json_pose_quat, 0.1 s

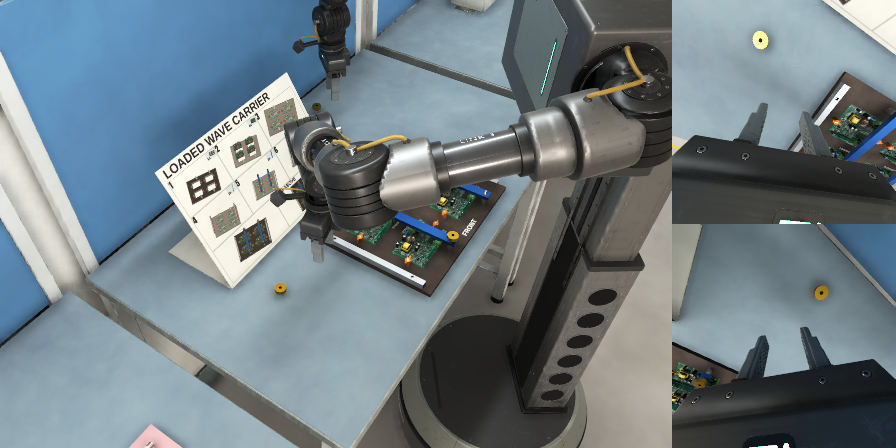R 475 -473 111, 0 1 -100, 23 -97 -1, 45. L 500 88 113, -1 0 -100, -36 -93 0, 45. Base. Camera 476 909 1049, 0 -69 -73, -100 1 -1
{"right": {"position": [0.475, -0.473, 0.111], "rotation": [0.003, -0.993, -0.116, 0.000], "gripper": 0.045}, "left": {"position": [0.500, 0.088, 0.113], "rotation": [0.001, -0.983, 0.185, 0.003], "gripper": 0.045}, "base": [0.000, 0.000, 0.000]}

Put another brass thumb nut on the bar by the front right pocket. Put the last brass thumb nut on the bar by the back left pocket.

{"right": {"position": [0.501, -0.508, 0.102], "rotation": [0.000, -0.951, -0.308, 0.000]}, "left": {"position": [0.550, 0.102, 0.104], "rotation": [0.001, -1.000, -0.028, -0.001]}}
